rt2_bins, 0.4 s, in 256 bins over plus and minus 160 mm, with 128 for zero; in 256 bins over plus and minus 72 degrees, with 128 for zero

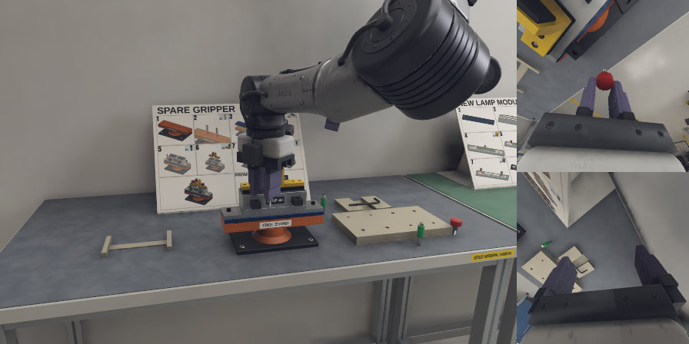R 189 -233 209, 23 0 -97, 0 -100 0, 94. L 303 243 155, 0 0 -100, -89 45 0, 23. Base. Camera 179 923 392, 19 -94 -28, -98 -20 0

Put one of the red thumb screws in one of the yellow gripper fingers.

0 128 128 128 128 128 128 0 160 82 148 128 128 143 254 128 128 128
